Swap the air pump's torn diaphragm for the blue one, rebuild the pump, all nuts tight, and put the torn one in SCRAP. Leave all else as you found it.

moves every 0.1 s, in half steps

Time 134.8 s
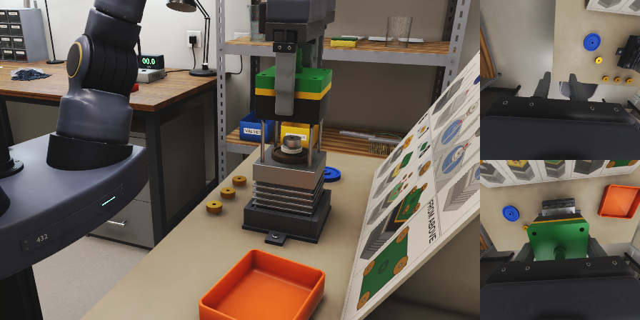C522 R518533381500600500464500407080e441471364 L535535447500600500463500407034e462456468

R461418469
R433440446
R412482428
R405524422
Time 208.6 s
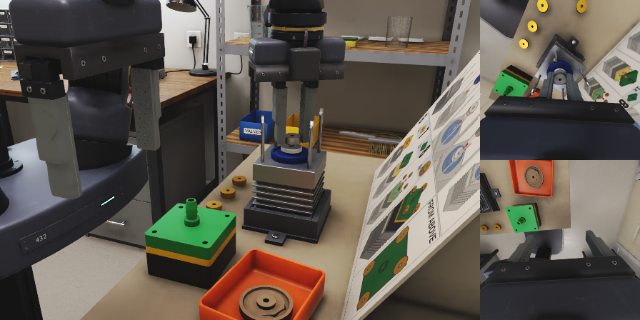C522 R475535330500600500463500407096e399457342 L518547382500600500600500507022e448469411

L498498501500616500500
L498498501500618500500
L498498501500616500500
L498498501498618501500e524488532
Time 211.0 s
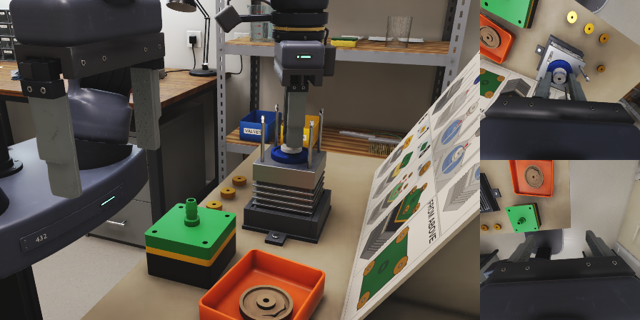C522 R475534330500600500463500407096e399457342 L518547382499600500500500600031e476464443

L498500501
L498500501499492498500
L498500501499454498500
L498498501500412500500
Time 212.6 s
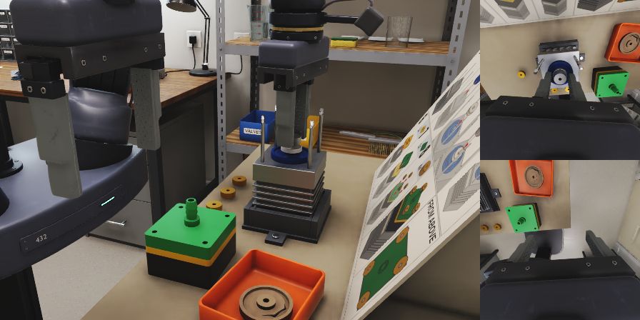C522 R475534330500600500463500407096e399457342 L518547382500600500457500410031e460462428

L498498501500392500500
L498498501498388501500
L498498501498390501500
L499500503500390500500e476514464
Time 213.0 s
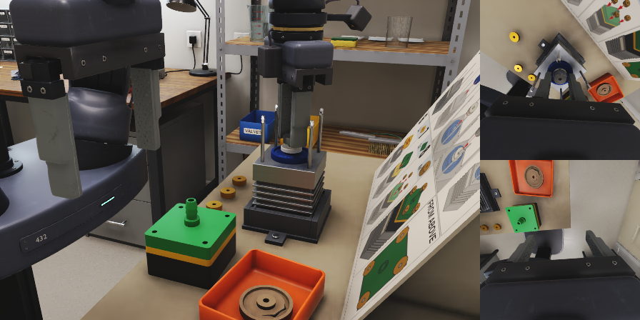C522 R475535330500600500463500407096e399457342 L518547382500600500528500404031e455463423

L499500503500390500500
L498498501500390500500
L499498503500390500500
L499500503500388500500e479520461
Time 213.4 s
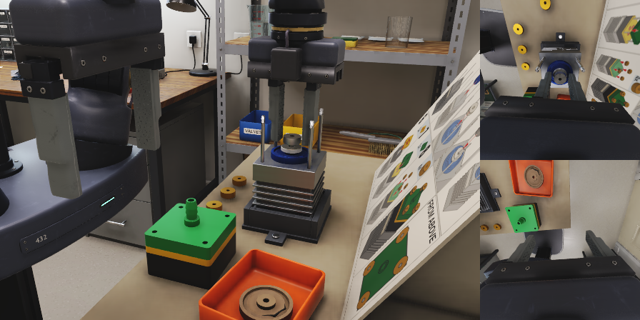C522 R475534330500600500463500407096e399457342 L518547382500600500590500457031e450466415

L499500503500388500500
L501498502500390500500
L499498503500390500500
L499498503500398500469
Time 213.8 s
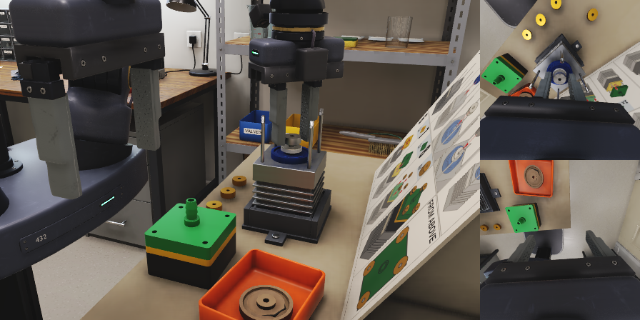C522 R475535330500600500463500407096e399457342 L518547382500600501592500540031e446471407

L498500501500438500500e489518476
L498500501499478498500
L499498503
hold
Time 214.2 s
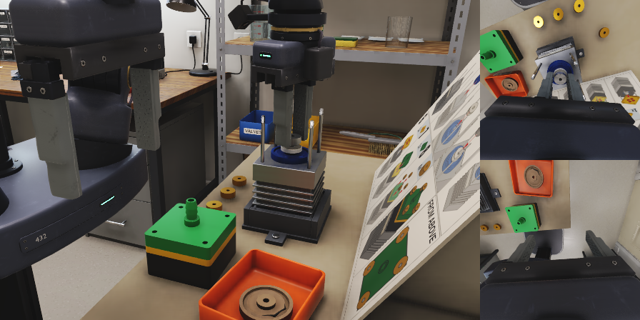C522 R475535330500600500463500407096e399457342 L518547382500600500570499572022e444473404

hold
L499498503500508500500
L499500503500548500500
L499500503500590500500
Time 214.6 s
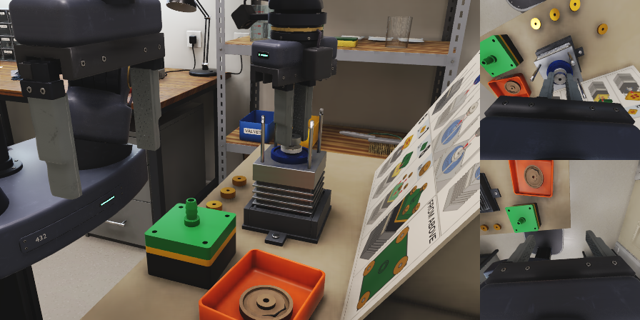C522 R475535330500600500463500407096e399457342 L518547382500600500580499560021e445472406

L499500503500608500500
L499500503500610500500
L499500503500612500500e522484530
L499500503500612500500
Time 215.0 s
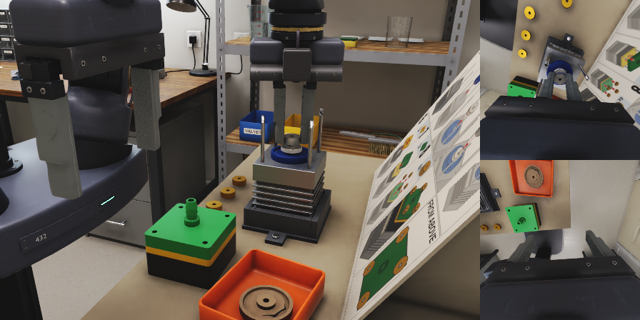C522 R475535330500600500463500407096e399457342 L518547382500600500598500481021e449467413

L499500503500610500500
L499500503500610500500
L499500503500612500500
L499500503500612500500
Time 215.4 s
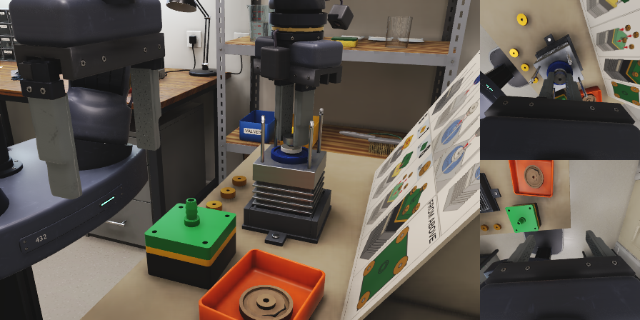C522 R475535330500600500463500407096e399457342 L518547382500600500550500413021e455464421

L499500503500608500500e522494524
L499500503500612500500
L499500503500610500500
L499500503500612500500
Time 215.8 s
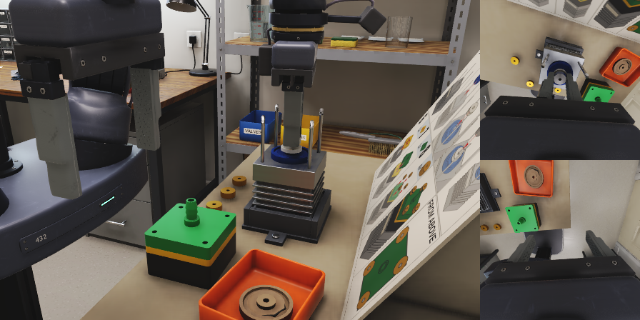C522 R475535330500600500463500407096e399457342 L518547382500600500469500405021e460462427

L499500503500610500500
L499500503500610500500
L499500503500612500500e520500520
L499500503500610500500
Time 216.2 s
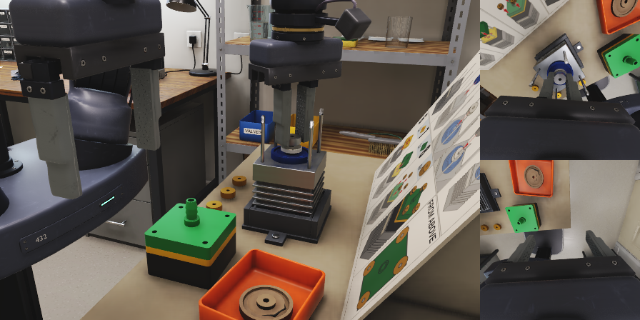C522 R475534330500600500463500407096e399457342 L518547382500600500408500460021e465462433

L499500503500610500500
L499500503500612500500
L499500503500612500500
L499500503500608500500
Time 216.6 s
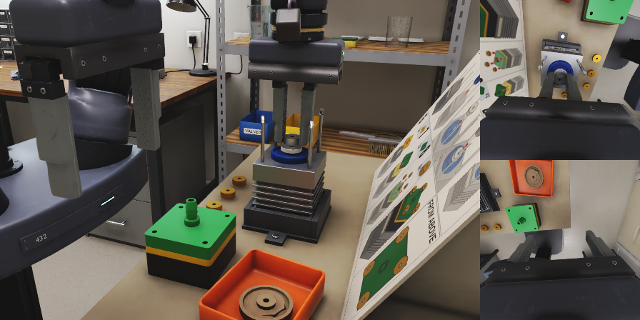C522 R475535330500600500463500407096e399457342 L518547382500600500406500533021e470462438

L499500503500608500500e516506515
L499500503500610500500
L499500503500610500500
L499500503500604500510
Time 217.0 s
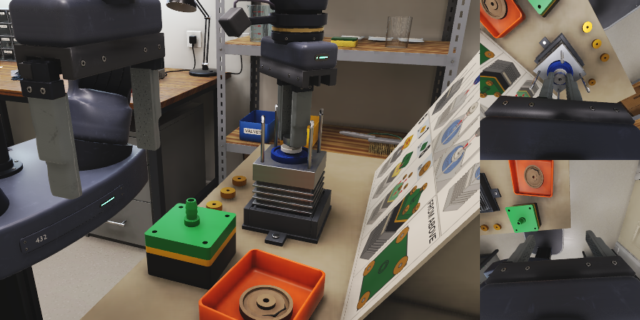C522 R475534330500600500463500407096e399457342 L518547382500600500471500596021e474464442

L499500503500564500500
L499498503500522500500
hold
hold
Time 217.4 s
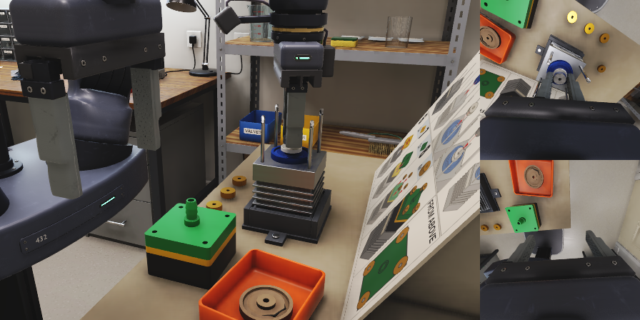C522 R475534330500600500463500407096e399457342 L518547382500600500500500600031e476464443

hold
hold
L498500501
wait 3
L498498501500452500500
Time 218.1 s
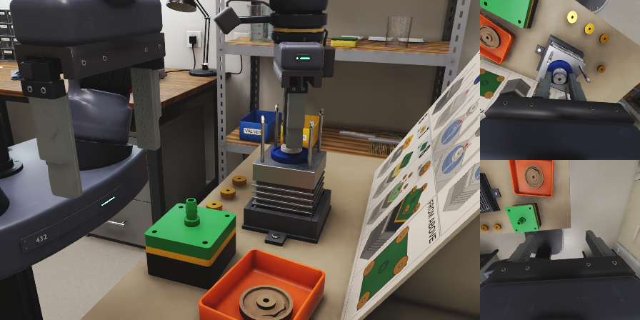C522 R475534330500600500463500407096e399457342 L518547382500600500499500600031e476464443

L498498501500406500500
L498498501500390500500e477492478
L499498503500390500500
L499498503500392500500
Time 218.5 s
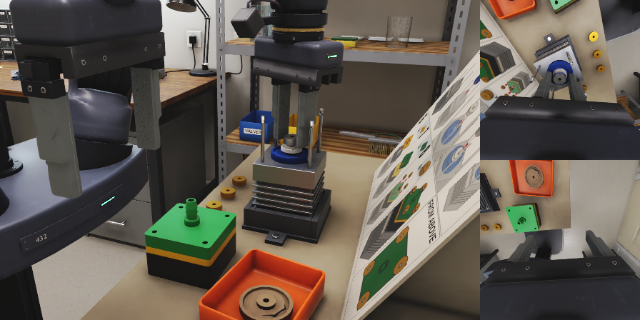C522 R475534330500600500463500407096e399457342 L518547382499600500430499572031e471463440

L499500503500388500500
L498500501500388500500
L498498501500390500500
L498498501500390500500e475498473
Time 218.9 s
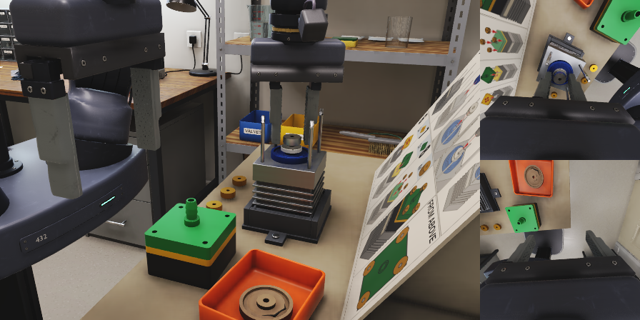C522 R475535330500600500463500407096e399457342 L518547382500600500400500494031e467462436

L498498501500392500500
L498498501500390500500
L499500503500390500500
L499500503500388500500
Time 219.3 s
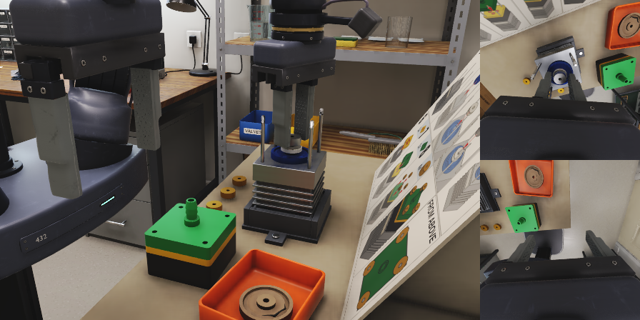C522 R475534330500600500463500407096e399457342 L518547382500600500438500421031e462462430

L499498503500390500500e476506468
L499498503500390500500
L498500501500388500500
L499500503500388500500
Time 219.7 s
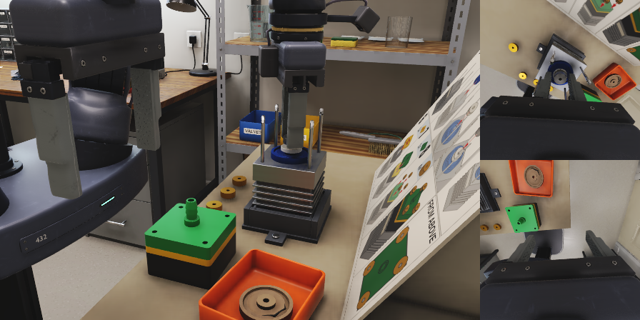C522 R475535330500600500463500407096e399457342 L518547382500600500518500402031e457463424

L499498503500390500500
L499498503500390500500e476514464
L498498501500390500500
L498500501500390500500
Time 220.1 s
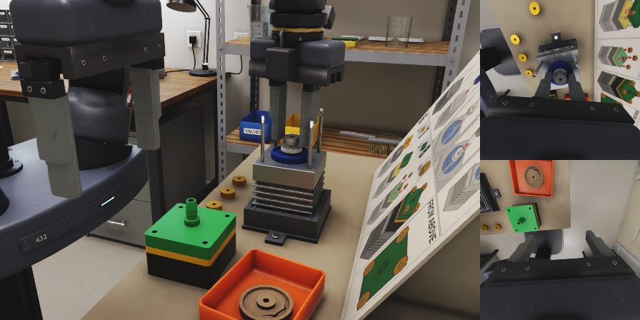C522 R475534330500600500463500407096e399457342 L518547382500600500580500439031e451466416

L499500503500390500500
L499498503500390500500
L501498502500390500500e479524461
L498500501500388500500
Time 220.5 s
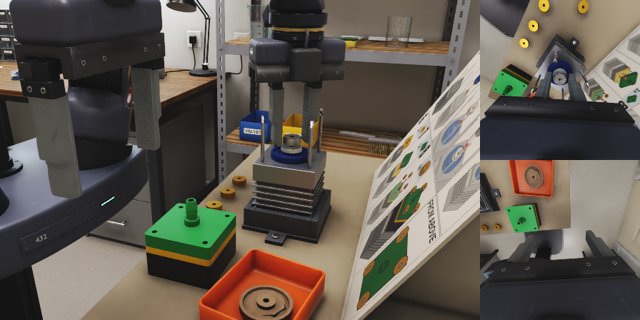C522 R475534330500600500463500407096e399457342 L518547382500600500598500519031e447470409

L498500501499398498469
L499498503500436500500
L499498503500478500500
hold
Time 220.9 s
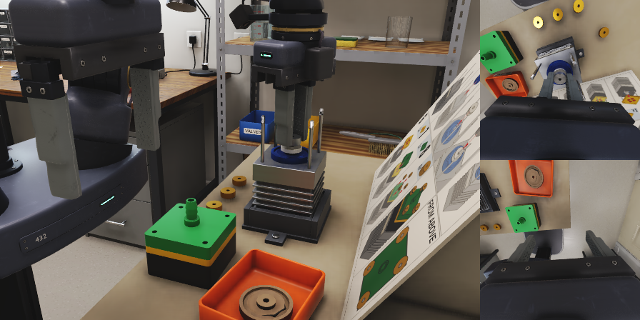C522 R475535330500600500463500407096e399457342 L518547382500600500570500571022e445473405

L499500503
hold
L499500503500508500500
L499500503500550500500
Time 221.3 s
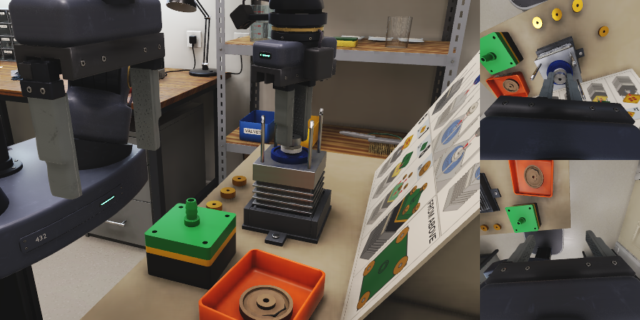C522 R475535330500600500463500407096e399457342 L518547382500600500575500566021e445473405

L499500503500594500500
L499500503500616500500e520480531
L499500503500618500500
L499500503500616500500
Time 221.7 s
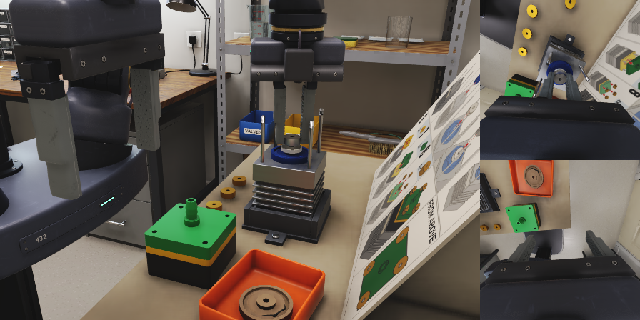C522 R475535330500600500463500407096e399457342 L518547382500600500600500497021e448468412

L499500503500616500500
L499500503500620500500
L499500503500618500500
L499500503500618500500e525490529
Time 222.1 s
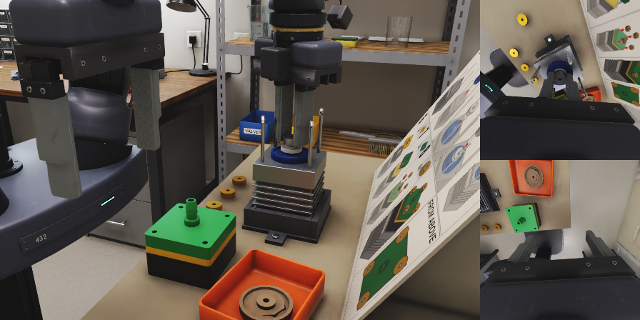C522 R475535330500600500463500407096e399457342 L518547382500600500551500414021e454464420

L499500503500616500500
L499500503500616500500
L499500503500616500500
L499500503500618500500
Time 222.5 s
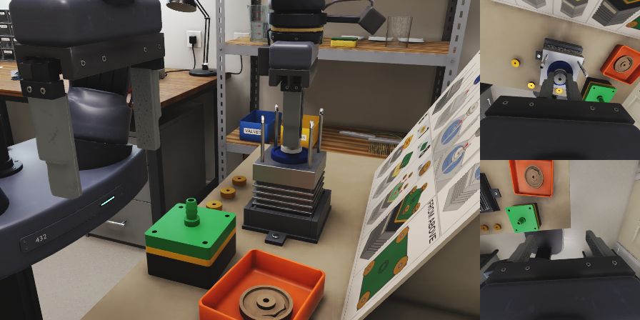C522 R475535330500600500463500407096e399457342 L518547382501600500475500403021e459462427

L499500503501618502500e525500523
L499500503500618500500
L499500503500618500500
L499500503500618500500
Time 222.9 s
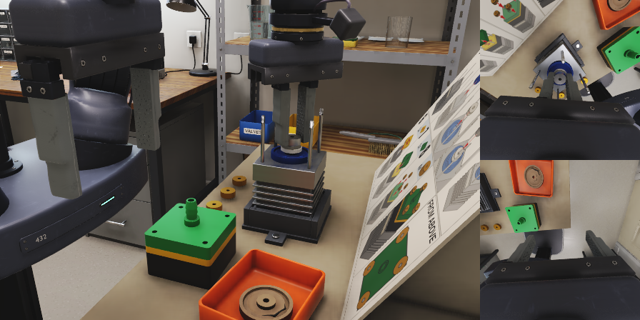C522 R475535330500600500463500407096e399457342 L518547382500600500409500459021e465462433

L499500503500618500500
L499500503500618500500
L499500503500618500500e519504517
L499500503500616500500
